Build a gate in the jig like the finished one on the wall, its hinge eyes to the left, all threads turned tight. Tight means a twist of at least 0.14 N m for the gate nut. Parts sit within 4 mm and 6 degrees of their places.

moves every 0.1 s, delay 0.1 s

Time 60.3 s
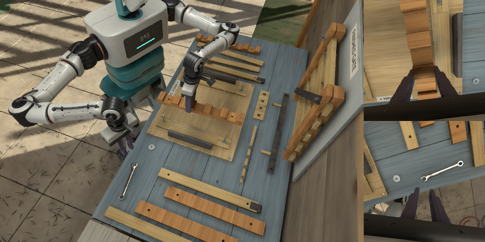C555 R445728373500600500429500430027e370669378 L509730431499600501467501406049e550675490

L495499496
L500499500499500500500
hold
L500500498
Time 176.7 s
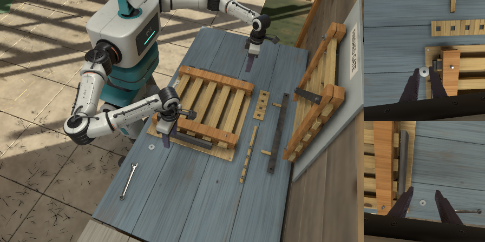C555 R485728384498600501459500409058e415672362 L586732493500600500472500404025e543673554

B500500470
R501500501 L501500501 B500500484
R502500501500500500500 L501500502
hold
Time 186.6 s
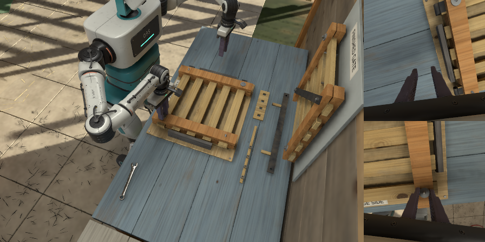C555 R478739425500600500441500419025e431678366 L555728523500600500451500413036e532673593

hold
hold
R500500500
hold
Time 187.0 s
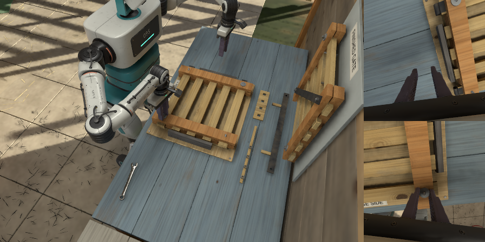C555 R478740425500600500441500419025e431678366 L555728523500600500451500413036e532673593

hold
hold
R500500500500500500511
hold
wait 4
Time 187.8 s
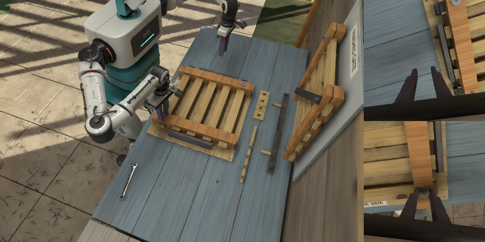C555 R478740425500600500441500419036e431678366 L555728523500600500451500413036e532673593

hold
hold
R500492500
R500484497
R499482485500499500500
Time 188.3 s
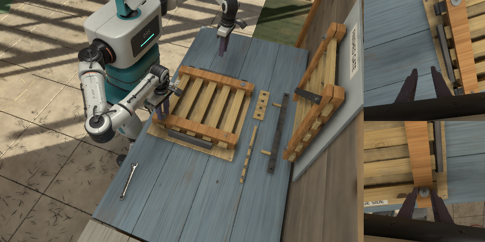C555 R478738425500600500441500419036e431678366 L555728523500600500451500413036e532673593

R497485471500498500500
R496489461500498500500
R496493456500497500500
R496494455500496500500
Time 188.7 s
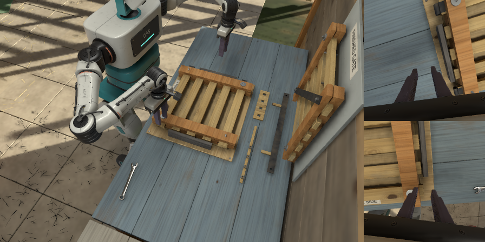C555 R477732414500600500443500418036e421674364 L555728523500600500451500413036e532673593

R495494455499496500500
R496494455499495500500
R496495455499496500500
R496496459499497500500
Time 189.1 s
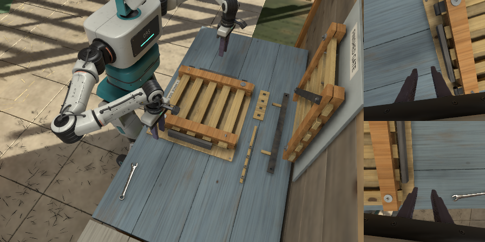C555 R475729391500600501449501414036e407673363 L555728523500600500451500413036e532673593

R497496467
R498497481
hold
hold
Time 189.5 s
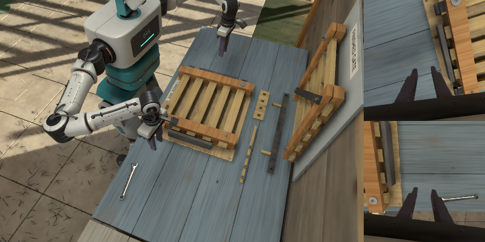C555 R474728380500600500451500413036e401673364 L555728523500600500451500413036e532673593

hold
hold
hold
B500500494
B499500482
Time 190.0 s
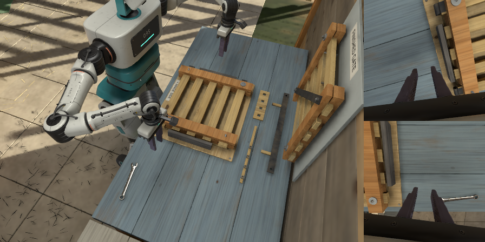C555 R474728379500600500451500413036e401673364 L555728523500600500451500413036e532673593

B499500470
R499500499 B499500459
L500500499 B498500449
B498500440
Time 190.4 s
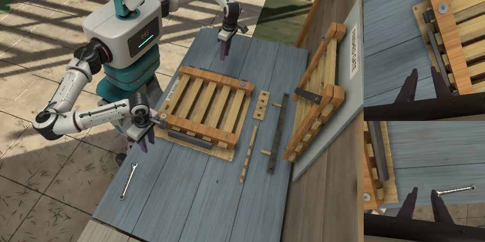C555 R463728376500600500443500418036e389673367 L556728512500600500443500418036e539673585

R499500500 B498500433
L500500499 B498500428
L500500499500501500500 B497500426
B497500426
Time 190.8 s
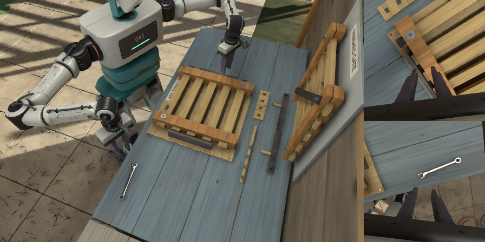C555 R436728373500600500428500431036e362673379 L556728487500600500428500431036e553673561

B498501427
B498501430
R500500500 B498500436
B498500444
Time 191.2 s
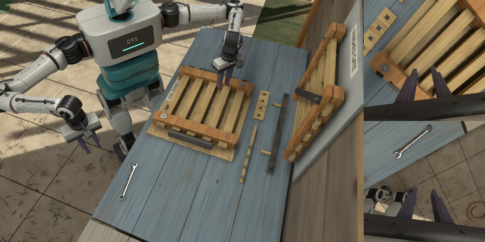C555 R407728375500600500414500449036e336673398 L549728459500600500414500450036e563673532

R500500500 B498500453
L501500501 B499500463
R501500500 B500500474
B500500486
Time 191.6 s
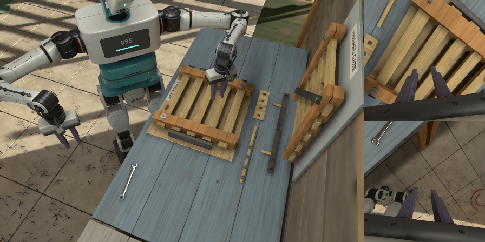C555 R387728381500600499407500462036e321673414 L540728442500600500407500463036e566673512

R501500500 L501500501500499500500
L501500501
hold
R500500499
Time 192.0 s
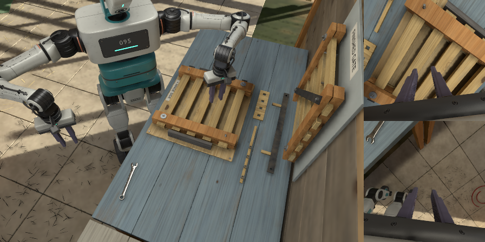C555 R385728382500600500406500465036e319673416 L539727440500600500406500465036e566673509

hold
hold
hold
L517502495499498499500
L535504489497494499500
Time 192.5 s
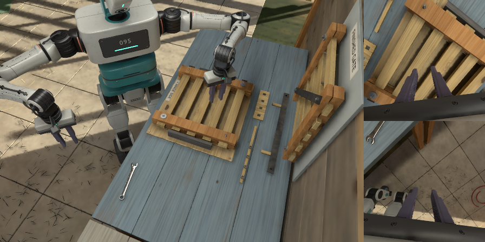C555 R385728381500600500406500465036e319673416 L539727440500600500406500465036e566673509

L544505486495490498500
L546505485493486496500
L546505485493484495500
L547505485493484495500
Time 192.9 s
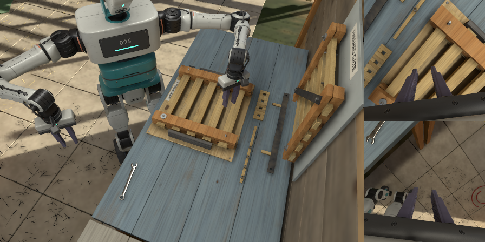C555 R385728381500600500406500465036e319673416 L557730434503600494413500451036e566673512

L548505485493484495500
L548505486493484494500
L547505485493484493500
L548505485494484493500
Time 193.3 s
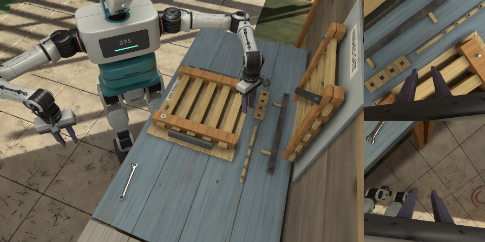C555 R385728381500600500406500465036e319673416 L578732428513598486427500431036e566674512

L548505486494484492500e500500489
L547505486494484492500
L548504486495484492500
L547504487496484492500
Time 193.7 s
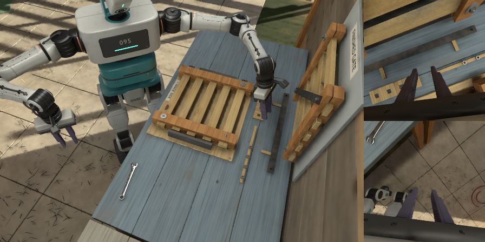C555 R385728381500600499406500465036e319673416 L600734422527595482446500416036e566675507

L544504487497488494500
L538504488498493496500
L522502493499497497500
L507500497
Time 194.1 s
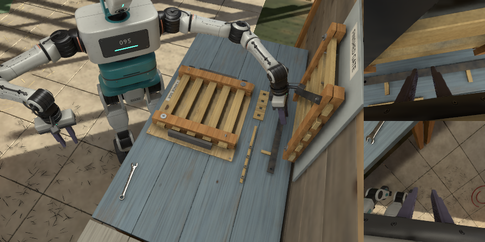C555 R385728381500600500406500465036e319673416 L619736417538591485463500407036e564677496

L500499499
hold
hold
hold
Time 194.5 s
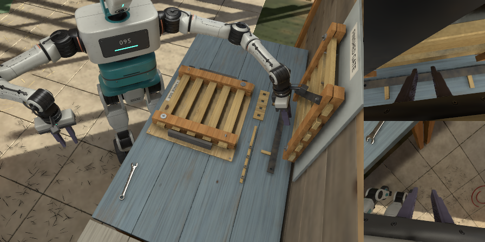C555 R385728381500600500406500465036e319673416 L621736416539591485463500407036e564677495

L486505505
L475511508
L488523504
L508533496
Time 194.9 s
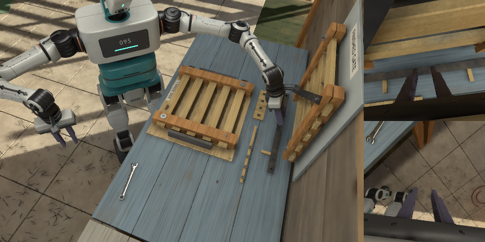C555 R385728381500600500406500465036e319673416 L615739418540590484463500407036e565678500

L522529490e495507480
L527517488
L519512492
L507514497
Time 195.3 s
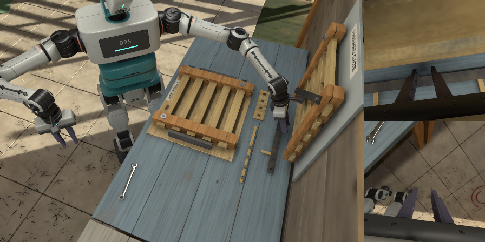C555 R385728381500600500406500465036e319673416 L624750414539591485463500407036e563681492

L502510500
L500503500
hold
hold
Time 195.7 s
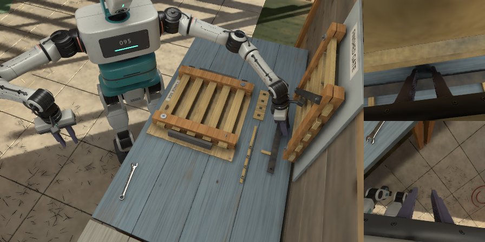C555 R385728381500600500406500465036e319673416 L624754414539591485463500407036e562683490

hold
L498500501
L495500502
L494500503
L495500503
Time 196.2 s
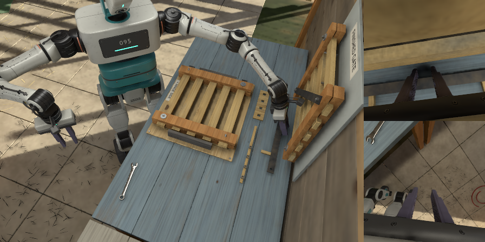C555 R385728381500600500406500465036e319673416 L624754414539591485463500407036e562683491

L495501502
L494501502
L493501502
L493502503
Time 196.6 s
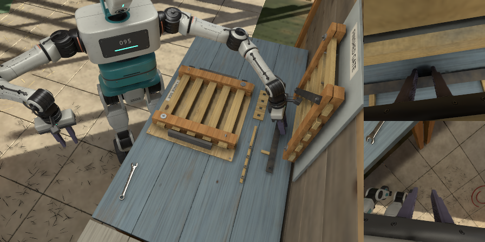C555 R385728381500600500406500465036e319673416 L622754415540590484463500407036e563683493

L494502503
L493502502
L493502502
L493502502
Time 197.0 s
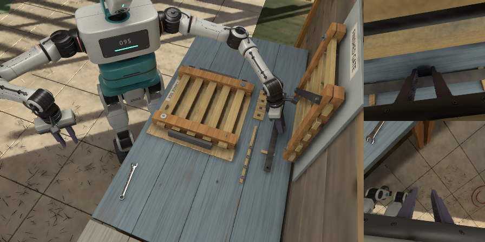C555 R385728381500600500406500465036e319673416 L619753416540590484463500407036e564682496

L493502503
L494502503
L494502503
L494501502
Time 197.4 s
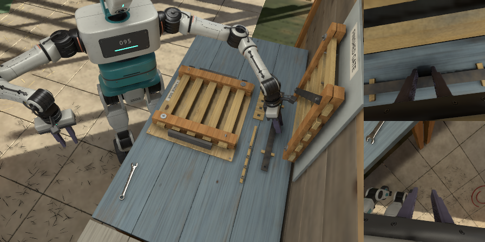C555 R385728381500600500406500465036e319673416 L617754417540590484463500407036e564682498

L493502502
L493502502
L493502503
L493502503
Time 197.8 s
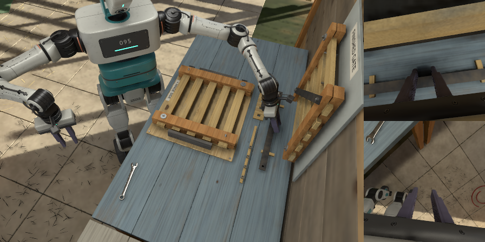C555 R385728381500600500406500465036e319673416 L615753418540590484463500407036e564682499

L493502503
L493502502
L495502502
hold
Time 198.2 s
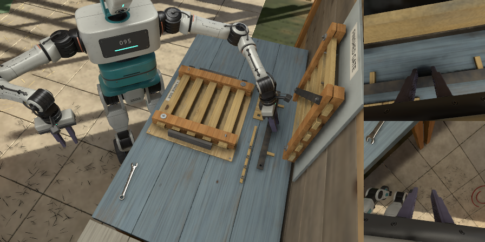C555 R385728381500600500406500465036e319673416 L612753419540590484463500407036e565682501

hold
hold
hold
L499499500
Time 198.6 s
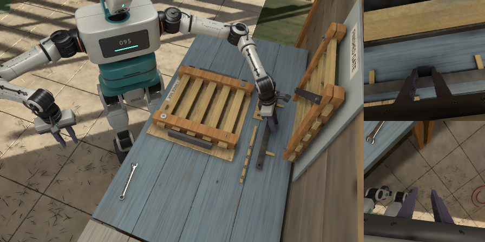C555 R385728381500600500406500465036e319673416 L612754419540591485463500407036e565682501

L499492502500501500500
L500485505500503501500
L500484515501510502500
L499488524503517504500
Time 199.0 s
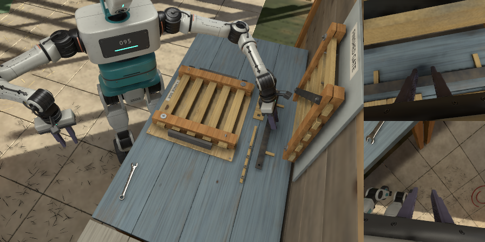C555 R385728381500600500406500465036e319673416 L611750421538591483459500409036e565681503

L498491524504522505500
L498493520505526506500
L498493518506527505500
L499493518507528504500
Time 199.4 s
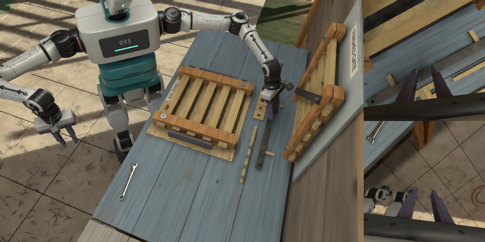C555 R385728381500600500406500465036e319673416 L611746430526594479434501425036e566677515

L499492518508528503500
L500492518508528503500
L502492519508527502500
L503491519508527501500e500495499
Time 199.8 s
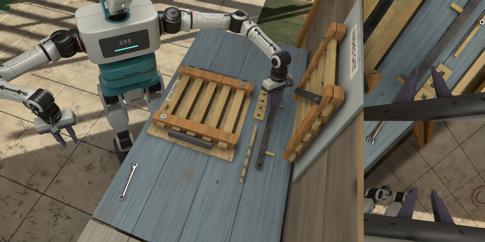C555 R385728381500600500406500465036e319673416 L610742440511598482407504465036e566676517

L504490518508528500500e500495497
L505490517508528499500e500495497
L506489516508527498500
L508487515508526497500
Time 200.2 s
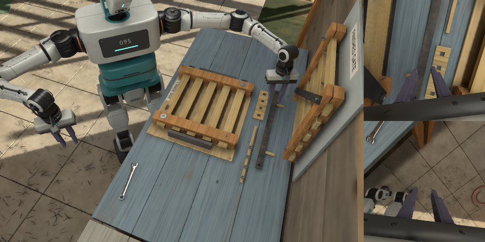C555 R385728381500600500406500465036e319673416 L612738448505599490400506507036e566674516

L513484515506522498500
L516482514504516498500
L510488508503509498500
L503496503
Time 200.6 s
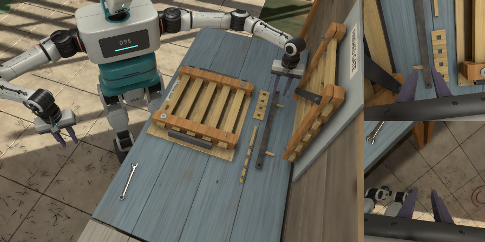C555 R385728381500600500406500465036e319673416 L618731454506600497407507536036e566672514

hold
hold
L494507485500500500503
L488515469
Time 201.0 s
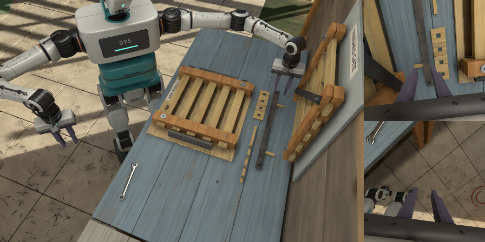C555 R385728381500600500406500465036e319673416 L618730453507600498407507537036e566672513

L484519460
L483520459
L483521458
L483522459
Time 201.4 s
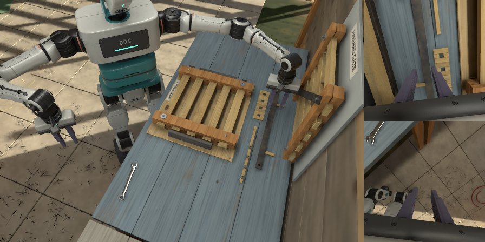C555 R385728381500600500406500465036e319673416 L611739436507600498408507537039e565675502

L486526466
L491529476499500500500
L495527488
L499521496
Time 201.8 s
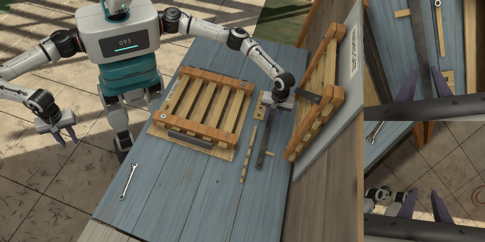C555 R385728381500600500406500465036e319673416 L605751423506600498407507537039e562680489

L500511499
L500503500
hold
hold
L500500500500500500477
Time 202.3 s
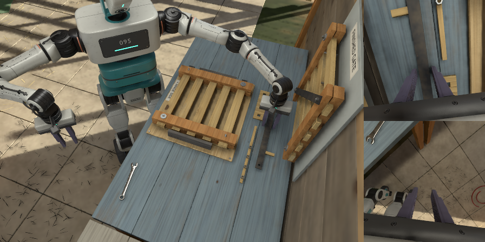C555 R385728381500600500406500465036e319673416 L605755422507600497407507537039e562682488

hold
hold
hold
hold
hold
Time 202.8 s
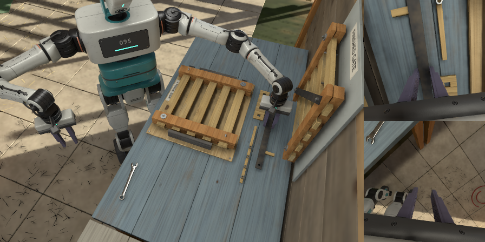C555 R385728381500600500406500465036e319673416 L605755422507600497407507537027e562682488

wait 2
L500495500
L500489500
L500483499e502489500
L499479500e502489502
L496470502500498500500e503488506
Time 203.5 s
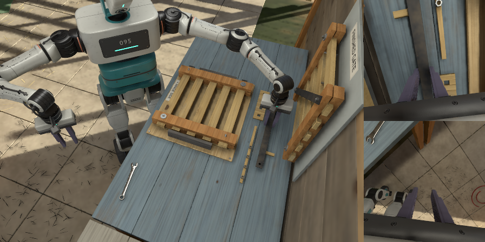C555 R385728381500600500406500465036e319673416 L605752422506600497408507537027e562680488

L491463505500496500500
L480463509499493500500
L468469515500489500500
L460479519500488501500
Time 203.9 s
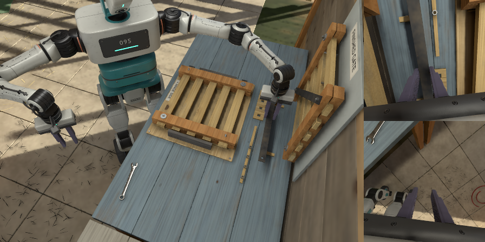C555 R385728381500600500406500465036e319673416 L600738424507600497405508531027e564675494

L456488521500488501500
L453495522500488501500
L452499522500488501500
L453499522501488501500
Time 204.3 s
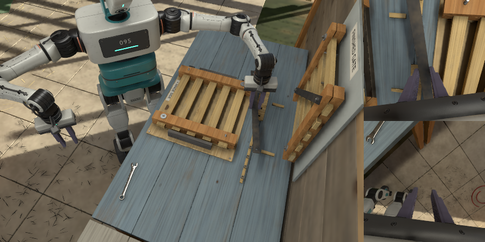C555 R385728381500600500406500465036e319673416 L582732433508600498401508512027e566674508

L453499522501489502500
L453500522500489502500
L453500522500488501500
L452499521501488501500
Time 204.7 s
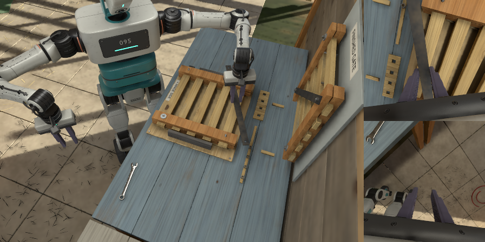C555 R385728381500600500406500465036e319673416 L561732443508600499401508493027e566673517

L452500521501488501500
L453500522501488501500
L454499522500489501500
L457499519500492501500
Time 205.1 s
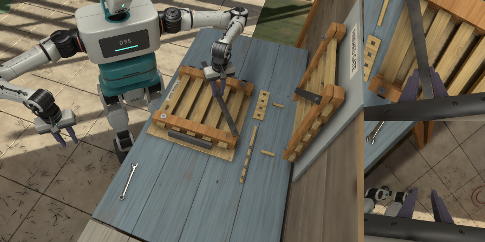C555 R385728381500600500406500465036e319673416 L541732453508600501404508473027e566673520

Re500500499 L464500516501496501500e501498493
L478500510
hold
hold
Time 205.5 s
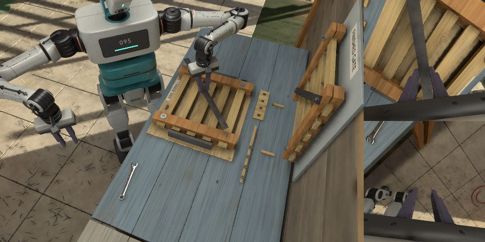C555 R385728381500600500406500465036e319673416 L526732459508600502406508466027e566673518

L500499499500500501500
hold
L500500498
L503502488
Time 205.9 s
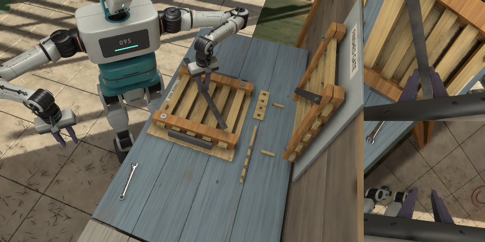C555 R385728381500600500406500465036e319673416 L526732459507600502406507466027e566673518

L507505479500499500500
L507507480
L504508486
L502505494
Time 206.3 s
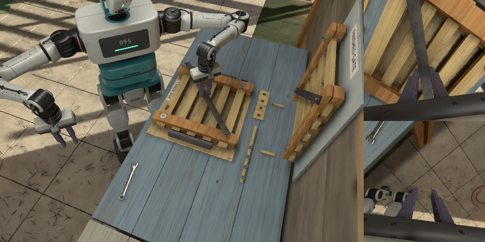C555 R385728381500600500406500465036e319673416 L528734452506600503407507465027e566674513

L501500499
hold
L500498500
hold
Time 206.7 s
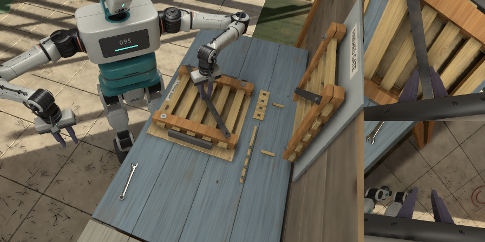C555 R385728381500600500406500465036e319673416 L529736451507600502407507465027e566675512

L500500500
hold
L500502500
L500504500
L500504500
